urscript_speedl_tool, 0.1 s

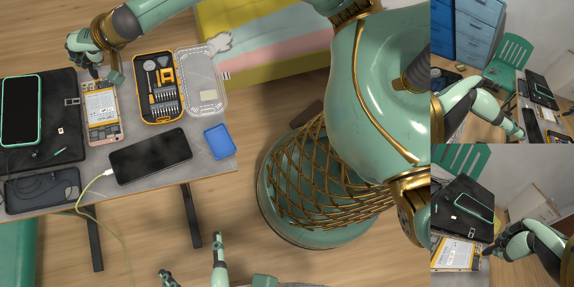R -241 740 394, -8 100 0, -95 -7 31, 5, tips 12 31 104, 20 49 105, 5 48 105. L -34 641 27, -38 45 81, 78 -32 54, 81, tips 13 10 103, 18 -89 104, 3 -89 105. Camera 853, 0 95 30, 100 0 0

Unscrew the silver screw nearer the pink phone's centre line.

speedl(in_tool([0.001, 0.002, 0.010, 0.02, 0.05, -1.30]), a=5) # right
rq_move(255) # right
set_thumb([0.000, 0.000, 0.000]) # right
set_index([0.000, 0.000, 0.000]) # right
set_middle([0.000, 0.000, 0.000]) # right
speedl(in_tool([0.000, 0.000, 0.000, 0.00, 0.00, 0.00]), a=5) # left
rq_move(0) # left
set_thumb([0.000, 0.000, 0.000]) # left
set_index([0.000, 0.000, 0.000]) # left
set_middle([0.000, 0.000, 0.000]) # left
